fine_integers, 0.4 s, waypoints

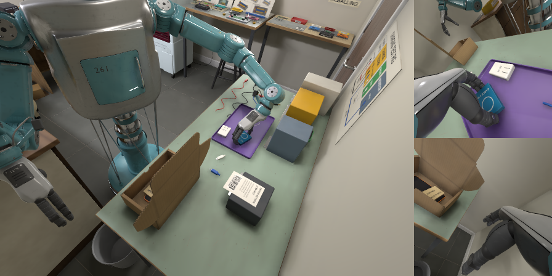R 518 -279 151, 0 0 -100, 97 25 0, 96, tips 15 -12 123, 21 106 124, 4 106 125. L 506 373 19, 0 0 -100, -8 100 0, 65, tips 15 -6 125, 21 -86 125, 5 -87 125. Base. Camera 876 -109 644, -53 41 -74, 55 83 7
51774,-27895,15145,-19298,-24790,36,9600,1504,-1203,12307,2119,10563,12425,407,10632,12533,50552,37349,1873,1218,-31390,-31,6516,1506,-606,12463,2131,-8592,12539,458,-8652,12509,0,0,0

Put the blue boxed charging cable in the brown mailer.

51765,-27884,15174,-19298,-24791,40,9600,1500,-1198,12309,2123,10560,12426,403,10630,12534,50567,37381,5362,1230,-31385,-73,4997,1629,-2216,12436,2112,-7434,12521,459,-7970,12478,-20,-5,0
